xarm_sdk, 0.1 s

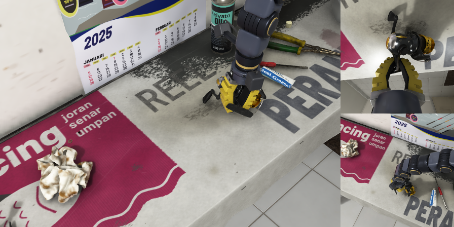R 501 193 65, 12 -2 -99, -99 12 -12, 7. Camera 785 619 564, -23 -66 -72, -92 39 -6
arm.set_servo_cartesian([500.5, 193.1, 65.3, -172.9, -0.5, -96.7])
arm.set_gripper_position(65)

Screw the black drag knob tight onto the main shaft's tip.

arm.set_servo_cartesian([507.6, 193.0, 69.3, -169.9, 3.0, -101.7])
arm.set_gripper_position(61)
